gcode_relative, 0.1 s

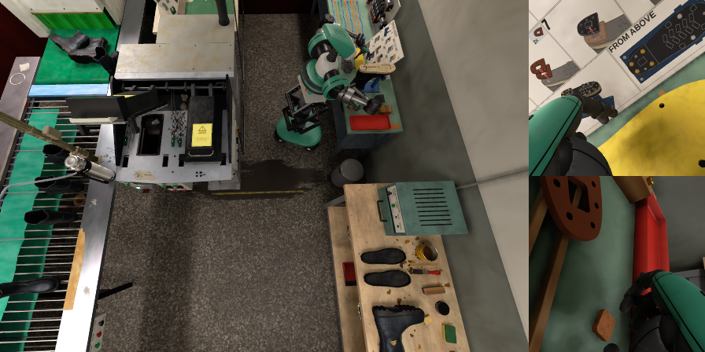R 326 -219 794, -25 -36 -90, 82 -57 0, 23, tips 16 20 107, 17 74 108, 6 44 74, -10 40 66, -21 39 60. L 588 306 826, 0 0 -100, -98 18 0, 96, tips 15 12 123, 23 -106 124, 6 -106 125, -10 -40 66, -21 -39 60. Base. Camera -711 -1116 2448, 7 26 -96, 98 -21 1

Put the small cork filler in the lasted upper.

T1 G91 G1 X-0.2 Y-0.1 Z-3.2 A0.0 B0.0 C0.0 S23.6
